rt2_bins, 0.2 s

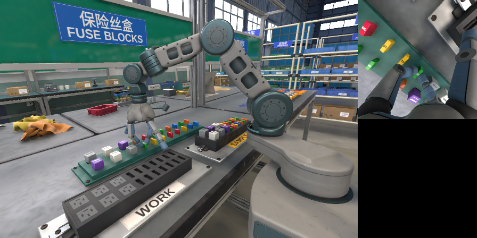R 584 122 51, 0 0 -100, 5 100 0, 7, tips 0 -11 158, 124 0 138, 0 14 158, -124 0 138. Base. Camera 69 504 326, 62 -73 -29, -77 -64 -4

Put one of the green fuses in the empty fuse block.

0 128 128 129 128 128 128 255 128 129 126 126 128 130 128 125 125 130 128 130 128 128 128
